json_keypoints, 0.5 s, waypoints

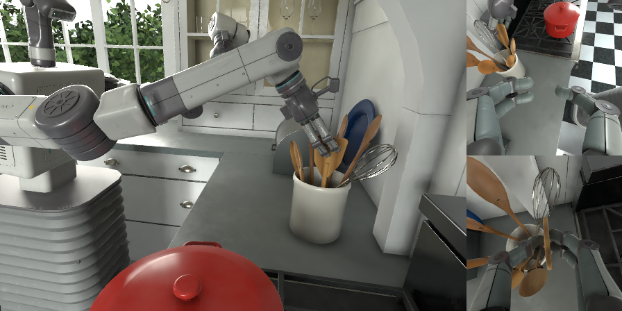R 841 -129 271, 60 11 -79, -5 -98 -18, 14, tips 0 -16 145, 12 14 146, -12 14 147. L 574 83 375, 24 -66 -71, -97 -23 -12, 30, tips 0 24 130, 12 -23 131, -12 -23 131. Camera 720 -734 447, -14 93 -34, 99 16 3
{"right": {"points": [768.9, -141.9, 365.7, 841.9, -112.2, 273.7, 840.2, -145.3, 267.8], "thumb": [0.0, -16.3, 145.2], "index": [11.5, 14.4, 146.5], "middle": [-11.5, 14.5, 146.5]}, "left": {"points": [544.8, 161.8, 460.8, 549.6, 76.8, 372.5, 598.1, 88.3, 378.4], "thumb": [0.0, 24.3, 129.8], "index": [11.5, -23.1, 130.6], "middle": [-11.5, -22.9, 130.6]}}

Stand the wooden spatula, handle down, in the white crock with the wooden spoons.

{"right": {"points": [763.0, -143.3, 381.0, 836.7, -97.9, 291.6, 833.2, -162.3, 280.0], "thumb": [0.0, -33.7, 145.2], "index": [11.5, 32.8, 146.5], "middle": [-11.5, 32.9, 146.6]}, "left": {"points": [544.7, 161.5, 460.8, 549.5, 76.6, 372.5, 598.1, 88.1, 378.4], "thumb": [0.0, 24.2, 129.8], "index": [11.5, -23.2, 130.5], "middle": [-11.5, -23.1, 130.5]}}
